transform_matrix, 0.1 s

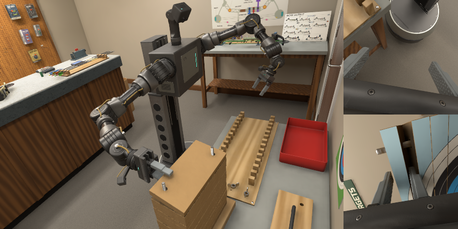R 450 -798 294, 99 -9 -7, -7 1 -100, 30. L 500 216 125, -44 -30 -85, -57 82 0, 110. Base. Camera 761 -1162 785, -51 70 -50, 85 51 -14
right matrix: -0.088 -0.067 0.994 0.450 -0.996 0.009 -0.088 -0.798 -0.003 -0.998 -0.067 0.294; gripper: 0.030
left matrix: -0.697 -0.566 -0.440 0.500 -0.479 0.824 -0.302 0.216 0.533 0.000 -0.846 0.125; gripper: 0.110
base: 0.000 0.000 0.000

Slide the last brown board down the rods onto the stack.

right matrix: -0.089 -0.066 0.994 0.445 -0.996 0.009 -0.088 -0.798 -0.003 -0.998 -0.066 0.295
left matrix: -0.697 -0.566 -0.439 0.500 -0.479 0.824 -0.302 0.216 0.533 0.000 -0.846 0.125
